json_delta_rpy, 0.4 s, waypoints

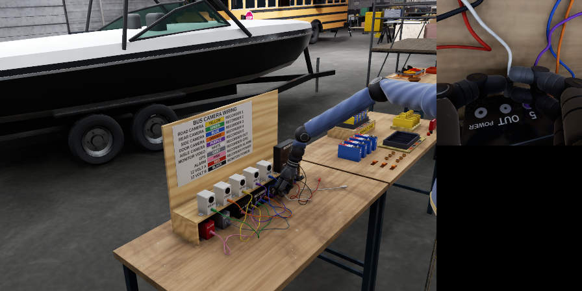R 728 -687 32, 28 14 -95, 45 85 26, 3, tips 0 -15 159, 15 9 159, -15 12 161. Base. Camera 553 1134 1012, 26 -90 -35, -97 -26 -5

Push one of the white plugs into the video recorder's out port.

{"arm": {"position": {"x": 9.0, "y": -5.6, "z": 1.6}, "rotation": {"roll": -0.1, "pitch": 0.0, "yaw": -0.1}, "grip": 0.00, "thumb": {"thumb_x": 0.0, "thumb_y": 14.7, "thumb_z": -9.2}, "index": {"index_x": 0.0, "index_y": -9.9, "index_z": -6.0}, "middle": {"middle_x": 0.0, "middle_y": -14.1, "middle_z": -8.1}}}
